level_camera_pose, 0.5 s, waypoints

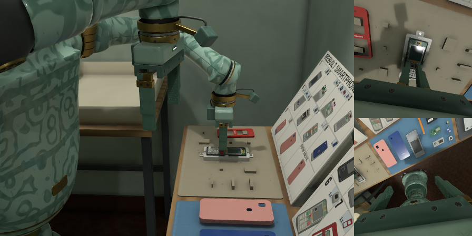R -31 267 669, 0 100 0, -32 0 -95, 110. L 118 536 1071, 0 100 -1, -9 -1 -100, 16. Base. Camera 575, -1 39 92, 100 2 0
R492567417500600500468500405110 L529634518500600499491499400016 B500500500

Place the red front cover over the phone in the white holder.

L530632518500600499491499400016
